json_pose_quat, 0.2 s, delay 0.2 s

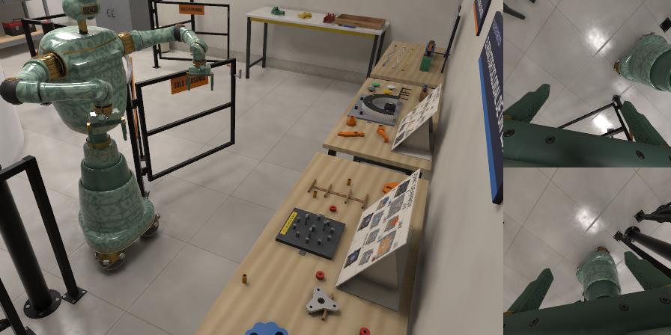R 462 -332 220, 0 0 -100, -58 -81 0, 110. L 464 328 222, 0 0 -100, -86 -51 0, 110. Base. Camera 1539 -1278 968, -36 76 -54, 89 45 4
{"right": {"position": [0.462, -0.332, 0.220], "rotation": [0.001, -0.952, 0.305, -0.002], "gripper": 0.110}, "left": {"position": [0.464, 0.328, 0.222], "rotation": [0.001, 0.868, -0.497, 0.003], "gripper": 0.110}, "base": [0.000, 0.000, 0.000]}

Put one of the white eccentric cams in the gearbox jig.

{"left": {"rotation": [0.001, 0.868, -0.497, 0.002]}, "base": [0.007, -0.003, 0.002]}
